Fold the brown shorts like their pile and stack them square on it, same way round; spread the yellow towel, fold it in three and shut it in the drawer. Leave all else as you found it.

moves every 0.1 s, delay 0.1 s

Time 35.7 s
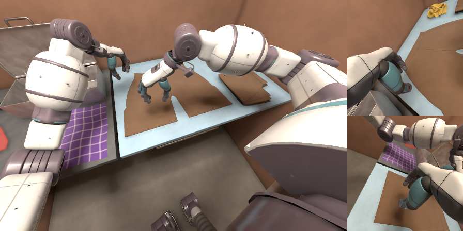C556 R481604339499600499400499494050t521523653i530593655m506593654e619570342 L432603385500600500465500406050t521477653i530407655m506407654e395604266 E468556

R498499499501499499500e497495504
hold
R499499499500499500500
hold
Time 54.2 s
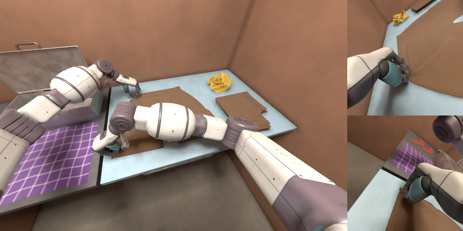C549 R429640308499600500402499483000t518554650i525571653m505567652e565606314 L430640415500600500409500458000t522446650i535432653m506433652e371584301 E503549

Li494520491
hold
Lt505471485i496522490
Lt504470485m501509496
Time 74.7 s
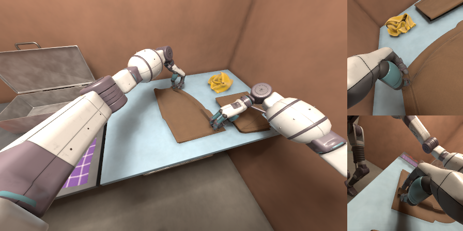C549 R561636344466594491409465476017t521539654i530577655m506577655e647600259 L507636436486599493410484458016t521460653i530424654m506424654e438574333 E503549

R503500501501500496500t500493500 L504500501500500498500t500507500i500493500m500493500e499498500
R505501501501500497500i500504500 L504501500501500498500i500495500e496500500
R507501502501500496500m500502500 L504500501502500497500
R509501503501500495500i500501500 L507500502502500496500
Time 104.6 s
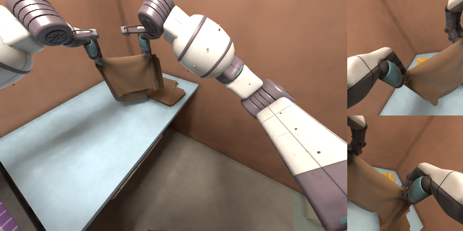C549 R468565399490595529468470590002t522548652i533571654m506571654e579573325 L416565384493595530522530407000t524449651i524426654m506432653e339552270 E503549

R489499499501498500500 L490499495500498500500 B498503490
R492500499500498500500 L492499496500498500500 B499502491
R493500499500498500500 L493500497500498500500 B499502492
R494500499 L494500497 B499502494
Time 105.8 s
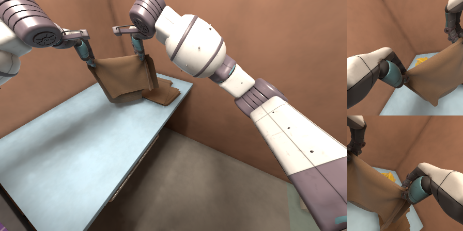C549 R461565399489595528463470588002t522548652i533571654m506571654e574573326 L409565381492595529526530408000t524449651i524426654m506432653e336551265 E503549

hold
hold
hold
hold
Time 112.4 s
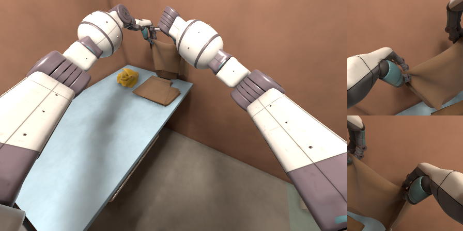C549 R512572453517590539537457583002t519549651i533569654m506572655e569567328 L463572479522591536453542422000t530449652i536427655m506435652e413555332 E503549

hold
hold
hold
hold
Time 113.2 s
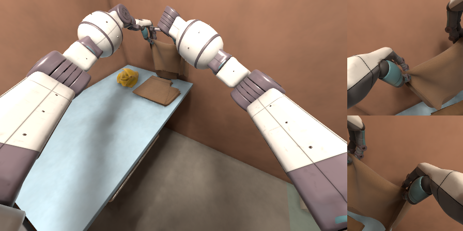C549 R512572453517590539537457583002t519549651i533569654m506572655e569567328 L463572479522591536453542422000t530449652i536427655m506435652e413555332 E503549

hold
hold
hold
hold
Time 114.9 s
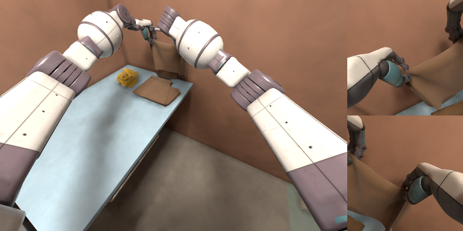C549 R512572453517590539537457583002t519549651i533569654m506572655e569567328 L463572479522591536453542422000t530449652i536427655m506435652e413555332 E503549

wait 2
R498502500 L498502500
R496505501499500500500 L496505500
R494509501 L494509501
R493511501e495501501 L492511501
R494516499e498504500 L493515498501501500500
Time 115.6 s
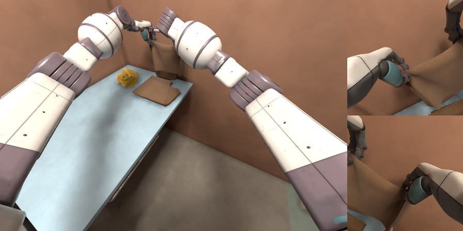C549 R510574454517591538537458583002t519549651i533569654m506572655e567567328 L462575479522591536453542422000t530449652i536427655m506435652e413556332 E503549

R496518497 L496518496
R497520494 L497521494t497467484
R497520493 L497520493500500500500e487511494
R497520492 L496520492e486511493
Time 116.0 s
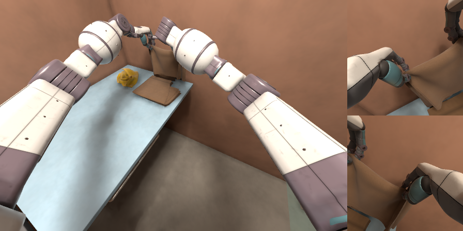C549 R508582453517591538537458583002t519549651i533569654m506572655e567571328 L460582478522590537453543423000t530449652i537427655m506435652e410561330 E503549

R495518491 L495517492
R494514490 L495515490i492527489
R493511489 L493511488
R493508486 L492507486t497466483i493527488m501508496
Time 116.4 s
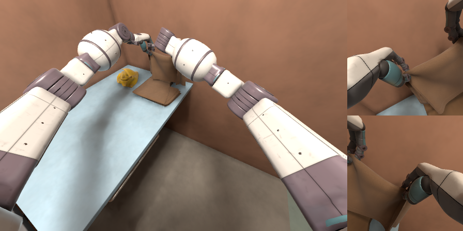C549 R506590449517591538537458583002t519549651i533569654m506572655e568576326 L458590474522591536453542423000t530449652i536427655m506435652e404566327 E503549

R491507483500501499500 L491507483i493528488m501508496
R490506481 L490505482501500499500i497529487
R489505480e504507497 L488505481
R489506480500500500500e505507497 L488506480
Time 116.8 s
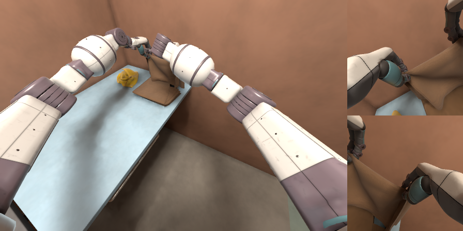C549 R502593442518590539537457582002t519549651i533569654m506572655e569581325 L454593467522590537453544423000t529449652i531426656m506436652e392572320 E503549

R490507481e503507497 L490507481
R491508483501500500500 L490507482
R491509483 L491508483501501499500
R491510484 L491510484e480506485
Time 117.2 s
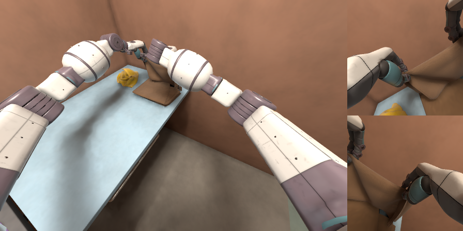C549 R498595435518590540537456582002t519549651i533569654m506572655e570583324 L450596460522590538453544423000t529449652i530426656m506436652e385574316 E503549

R491510484500500499500 L491510484501500499500
R492512484 L490511484
R492511484501500499500 L491512484
R493511484e501507496 L492512485501500499500
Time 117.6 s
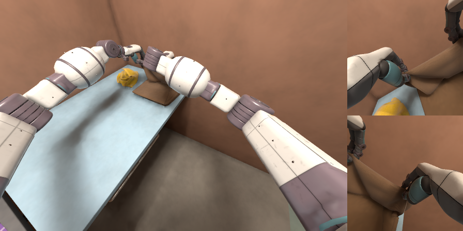C549 R495600428518590540536456582002t519549651i533569654m506572655e570587322 L446600453523589539454545424000t529449652i530426656m506436652e377577309 E503549

R493513485e501507496 L492513485
R492513485501501499500e500508496 L492512485
R492514485 L492513486
R492512486501500500500 L492513486501501499500
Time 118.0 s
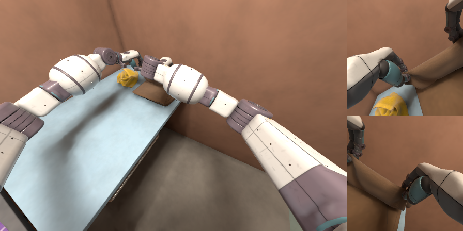C549 R492605421519589542536454581002t519549651i533570654m506572655e570591320 L443605447524589540454547424000t529449652i530426656m506436652e371580303 E503549

R493513486 L492514486
R493514486501500499500 L492514486501500499500
R493514486 L493513486
R493515486501500499500 L492514486501500500500
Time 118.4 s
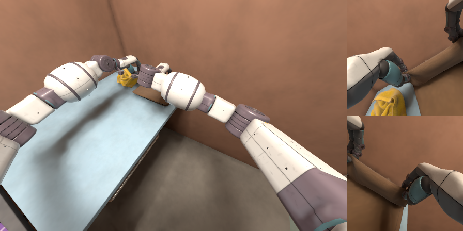C549 R488610416520588543536453580002t519549651i533570654m506572655e569595318 L440611441525588541454548425000t529449652i530426656m506436652e366583297 E503549

R493515486e500508496 L494515487501500499500
R494513488501500500500e500506497 L494514489501500499500
R495511490 L495512490
R496510492 L496509492
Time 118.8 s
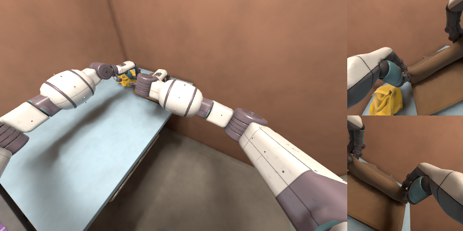C549 R486616410520587545536451580002t519549651i533570654m506572655e569599317 L437617436526587543455550426000t529449652i530426656m506436652e362585291 E503549

R497507494 L497507494500500500500
R499503497 L498503497
R500500499501500500500
L500500500
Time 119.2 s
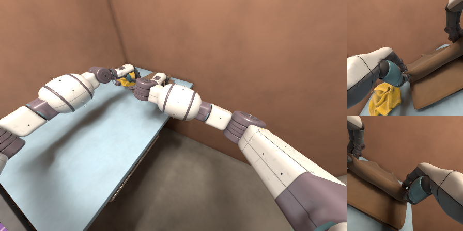C549 R484620408520587545536451580002t519549651i533570654m506572655e569601316 L436620433526587543455550426000t529448652i530426656m506436652e360586289 E503549

R500500500
hold
hold
R499500499 L499501499
R499502497 L499502497
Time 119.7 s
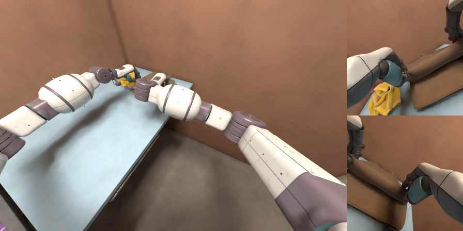C549 R484620408520587545536450579002t519549651i533570654m506572655e569601315 L436620433526587543455550426000t529448652i530426656m506436652e360586289 E503549

R498504496 L499504496
R496505494 L498505494
R495506493501500499500 L497506493501500499500
R495507492 L497507492
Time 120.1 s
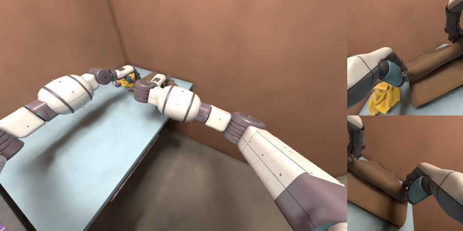C549 R484621406520587545536450579002t519549651i533570654m506572655e568602315 L435621432526587543455550426000t529448652i530426656m506436652e359586288 E503549

R495508491 L497507492
R495507491501501500500 L497506491
R495507491e497502499 L496507491
R494506491 L496507491501501499500
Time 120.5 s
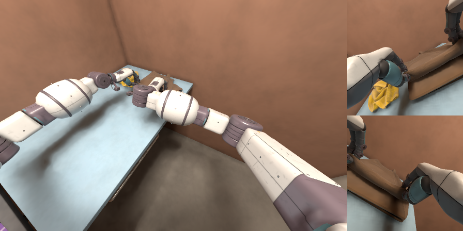C549 R482624403521586546536449578002t519549651i533570654m506572655e567605314 L434624428527586544455551427000t529448652i530426656m506436652e357587284 E503549

R495506491 L496506492
R495507491501500499500 L496506492
R496505492 L496505492
R497504492 L497504493501500500500
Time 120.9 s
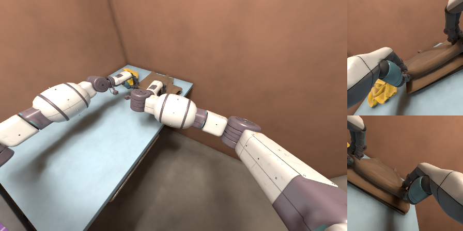C549 R480627400522585547536448578002t519549651i533570654m506572655e566606313 L433627425528585544455552427000t529448652i530426656m506436652e355588281 E503549

R498503494500501500500 L498503495
R498503496 L498503496
hold
hold
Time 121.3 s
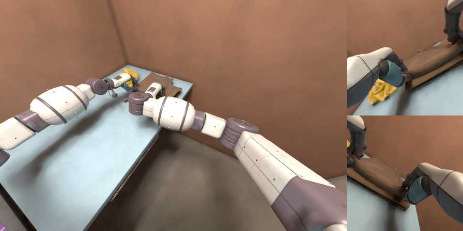C549 R478628397523585548536447577002t519549651i533570654m506572655e565607312 L432628423528585545455553428000t529448652i530426656m506436652e354588279 E503549

hold
hold
hold
hold
hold
R500500499
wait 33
R499500498 L499500498500501500500
R498500496 L498500496
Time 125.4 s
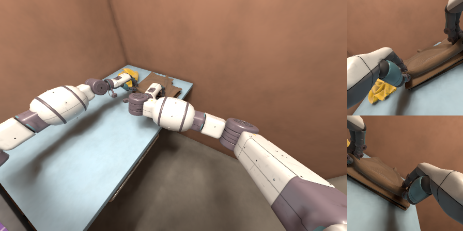C549 R478629397523585548536447577002t519549651i533570654m506572655e565608312 L431629423528585545455553428000t529448652i530426656m506436652e353588279 E503549

R497500495 L497500495
R497500495501500500500t507534485i496478490 L497500495500500499500
Rt506526490i496483493m500489495 Lt497475489i499523491m500504498e497496498
Rt505508498i499494498m500496498 Lt494492497i499512496m500498500
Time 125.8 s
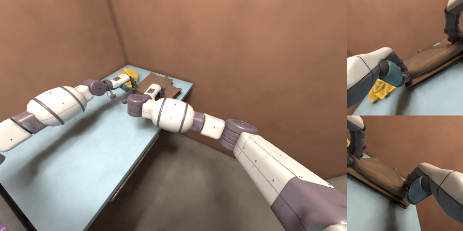C549 R477629395523585548536447576002t517548652i527570654m506572655e564608312 L430629421529585545455553428000t529449652i530426656m506436652e352587277 E503549

Rt505496501i503502500m500501499 Lt493507501i500502499m499492502
Rt504495502i502503501m500501500 Lt492509501i500501499m500491502
Rt503495501m500501500 Lt493508501m500492502
Rt502497501i500502500 Lt496505501i500500499m500496501
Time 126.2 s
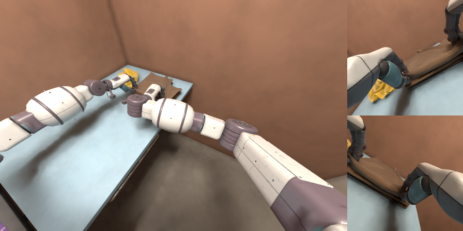C549 R477629395523585548536447576010t521543653i530573655m506573655e564608312 L430629421529585545455553428009t522456653i530427655m506427654e352587277 E503549

Ri499500500 Lm500499500
R500500500t501499500i500501500m500501500 Lt501501500i500498500
Rt501498500i500502500m500502500 Li500497501m500499500
Lm500499500
hold
Rt499500500m500501500 Li500499500
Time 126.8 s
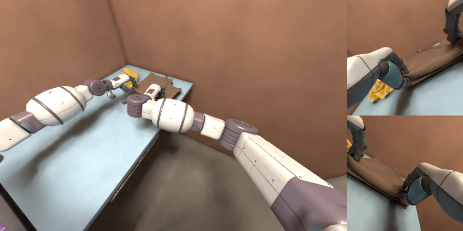C549 R477629395523585548536447576016t522539654i530576655m506576655e564608312 L430629421529585545455553428015t521460653i530425655m506424655e352587277 E503549

Rt499499500i500502500m500503500 Lt501503500i500497500m500497500
hold
Rt500499499 L500500499t500502500m500498500
hold
hold
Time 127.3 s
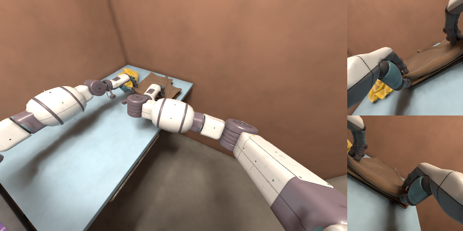C549 R477629395523585548536447576020t522538653i530578655m506578655e564608312 L430629421529585545455553428020t521462653i530422655m506422655e352587277 E503549

Rt500499500i500501500m500501500 Lt500501500m500499500
R500499500t500497500i500503500m500502500 Lt500503500i500498500m500497500
Rm500502500
Lt500502500
hold
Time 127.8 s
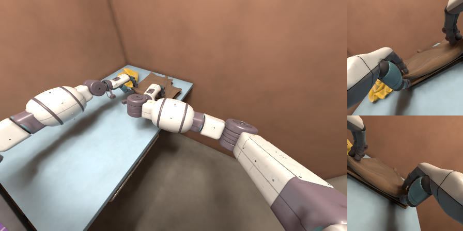C549 R477629395523585548536447576024t521536653i530580655m506580655e564608312 L430629421529585545455553428024t521464653i530420655m506419655e352587277 E503549

hold
Rt500499500i500502500m500502500 Li500499500
Rt500498500m500503500 Lt500502500i500497500m500498500
R500500499i500502500
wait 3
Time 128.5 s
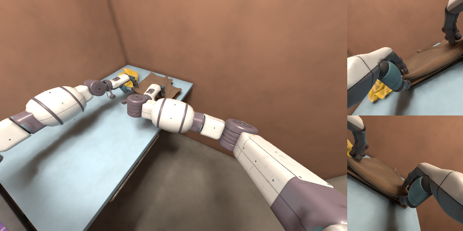C549 R477629395523585548536447576030t521533653i530583655m506584655e564608312 L430629421529585545455553428030t521467653i530417655m506417655e352587277 E503549

Rt500498500i500501500m500501500
Rt500497500i500503500m500502500 Lt500503500i500497500m500497500
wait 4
Rt500498501i500501500m500502500
R499500500t500497501i500502500m500503500 Lt501503500i500498500m500498500
Rt500498500 L499499500
hold
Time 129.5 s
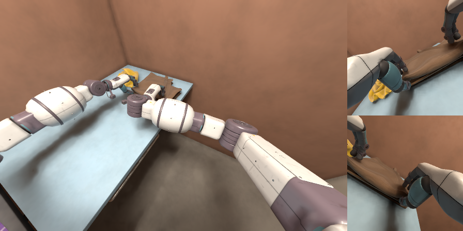C549 R477629395523585548536447576038t521529654i530587655m506587655e564608312 L430629421529585545455553428036t521470653i530414655m506414655e352587277 E503549

hold
hold
hold
R499499498 L499499498
R498498495 L498498495
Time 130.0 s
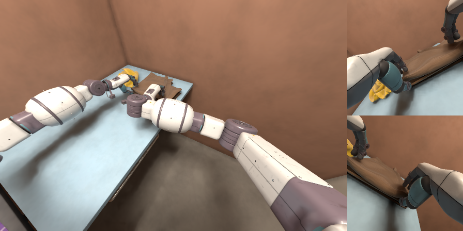C549 R477629395523585548536447576040t521528653i530588655m506588655e564608312 L430628421529585545455553428040t522472653i530412655m506412655e352586277 E503549

R496496491 L496496491
R494495489e498498502 L494495489
R492493487499499500500 L492493487500500501500
R492492486 L492493485499500501500
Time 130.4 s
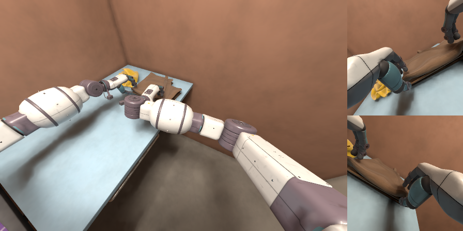C549 R475626390522585548536447577040t521528653i530588655m506588655e563608312 L428626416528585545455553428040t522472653i530412655m506412655e348584273 E503549

R492492486498499501500 L491491484498499501500
R493492486498499501500 L492491485498499501500
R494491487498499501500 L492490486498499501500
R495490489497499501500 L493490486497499501500
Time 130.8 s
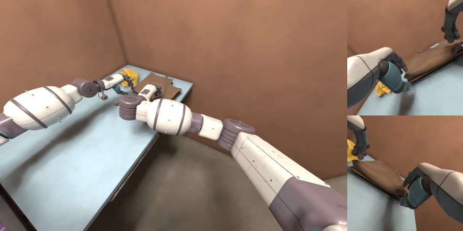C549 R472623385520586547535449578040t521528653i530588655m506588655e562608312 L425623410527586544455551427040t522472653i530412655m506412655e345581269 E503549

R495489491496499501500 L493489488497498502500
R496487492496498501500e499494504 L493488489496498502500
R497487491496498501500e500494504 L492487490496498502500
R497486492496498502500e500495503 L492485490496498502500
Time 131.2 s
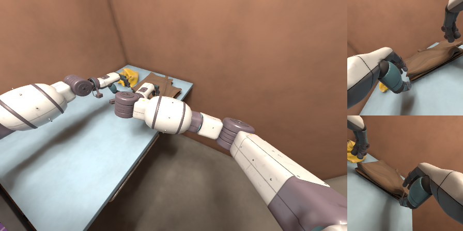C549 R470618381518589543534454582040t521528653i530588655m506588655e561608313 L421619405523589540456546423040t522472653i530412655m506412655e342577265 E503549

R497486492496498502500 L492485491496498502500
R498484493496498501500 L491484492496498502500
R499485494496498501500 L492486493497498502500
R499486496497498501500 L493487495497499501500
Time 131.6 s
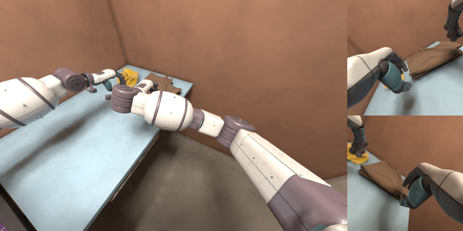C549 R469612377514592538533460586040t521528653i530588655m506588655e561605314 L417612401519591536457540419040t522472653i530412655m506412655e339572262 E503549

R499490497498499501500 L495490496497499501500
R500493499 L496492498
R500496500499500500500
hold
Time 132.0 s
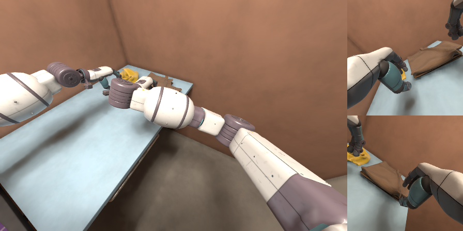C549 R468608376513592536532462587040t521528653i530588655m506588655e560605315 L415609400518593533458538418040t522472653i530412655m506412655e338570261 E503549

hold
R500501500
hold
R502500500500499500500 L500499502499498500500
R505499501499498500500m500499500 L500499505499495500500t500499500
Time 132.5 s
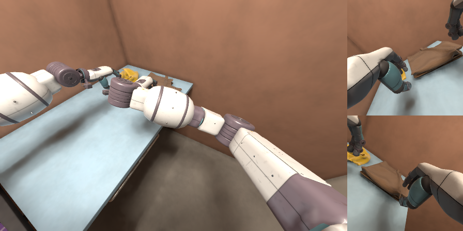C549 R468608376513593536532462587040t521528653i530588655m506588655e560604315 L415609400518593533458538418040t522472653i530412655m506412655e338570261 E503549

R510497502499497501500 L500500509498492500500
R514496503498497501500t500501500i500499500e517497500 L500500512497490499500i499501500m500501500
R518496503498497501500e521496499 L499500514496488499500t500499500e508505514
R519496502498496501500t500502500i500498500m500499500 L499500516496487499500i500502500
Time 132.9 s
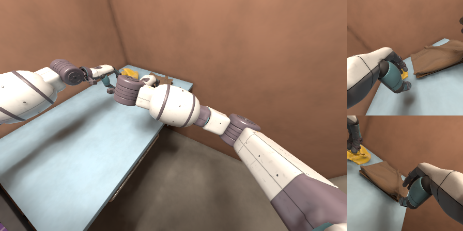C549 R473607377511593534529464589039t521528653i530587655m506587655e565604314 L415608404515594532468535412039t522471653i530412655m506413655e340572264 E503549

R520496501498495501500t501503500i500498500m500498500 L499500516496486499500t500499500m500501500
R521496501497495500500t501506499i499495499m500497499 L499499516496485499500t500498500m500502500
R522494501497495500500t501500500i500499500m500499500 L499499517496485500500
R523495500498496501500t500500501m500499500e526497495 L499500517496486500500i500501500
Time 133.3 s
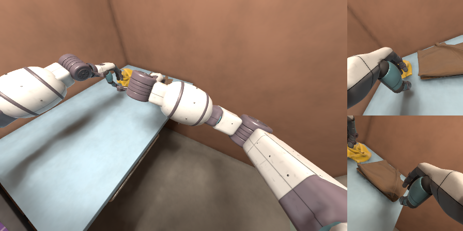C549 R482605378508595531522468592031t522533653i530583654m506585654e577604312 L414608411510596528490529405035t522470653i530414655m506415655e346577274 E503549

R524495500498496501500 L500500517496486500500
R524495499497496501500t499500500i500499500m500499500 L499500517496485499500t499499500i500502500m500501500
R524495499497495501500t500501500i500499500 L499499517496485499500
R524495498498495501500m500499500 L499500517496486500500t500498500m500502500
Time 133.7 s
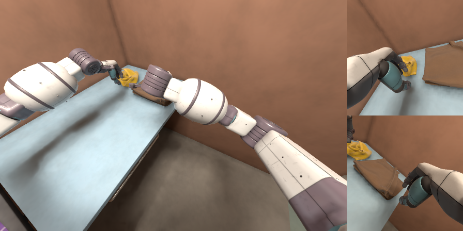C549 R491603377505596529517471594032t521531654i530584655m506584655e585603310 L414609417507597524508523403033t521469653i530415655m506415655e351579280 E503549

R525495498498495500500t500501500m500499500e528496491 L500500516496486500500
R525495497497496500500e528494492 L500500516496486499500
R527494497497496500500 L499501517497485498500
R527495496498495500500 L498502517498486497500e517501520
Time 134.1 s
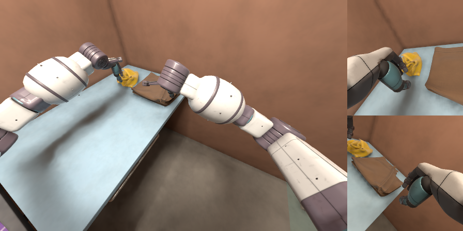C549 R501601376503597526511474596031t522532654i530584655m506584655e597602307 L413608424504598519528517406031t521467653i530416655m506417655e358581289 E503549

R528495495498495500500 L499504516498486496500
R528494495498495501500 L498506516499486496500
R529494494498495500500e531493483 L499508516499486496500
R530495493498495500500e533491482 L499510516498486496500
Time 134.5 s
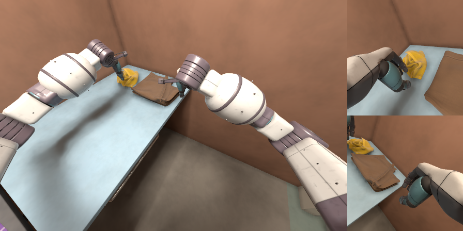C549 R513599374501597523504477597031t522532654i530584655m506583655e609600301 L412610431507598518548512413030t522467653i530416655m506417655e366582297 E503549

R532494493498495500500 L499510516498486496500
R533495492497495500500 L498513516498485497500
R533494492498495500500 L499512516499485496500
R533494491498495500500 L499513516499486496500
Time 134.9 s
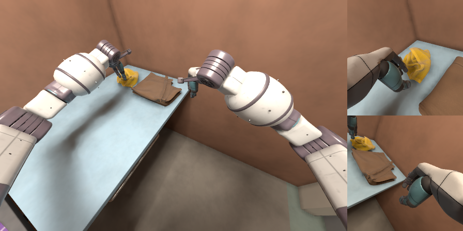C549 R526597370499598520496480598031t522532654i530584655m506583654e622597293 L412615438509598516566506425030t522467653i530416655m506417655e375585304 E503549

R531495491498495500500 L499513514499488497500
R527495492498496501500e526489479 L499510513499489497500
R521497494498497501500e520490484 L499508509500491498500
R514497496499498500500e514493489 L500506507500494499500
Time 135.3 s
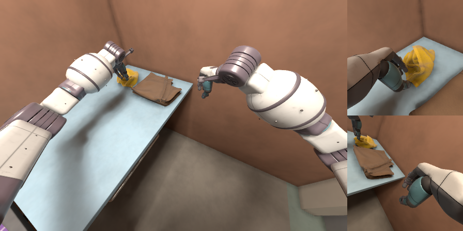C549 R538594367498598518490482598031t522532654i530584655m506583654e634593283 L412620443512598516578501437030t522467653i530416655m506417655e383586310 E503549

R507498498
R502499499
L499500500500500500500
hold
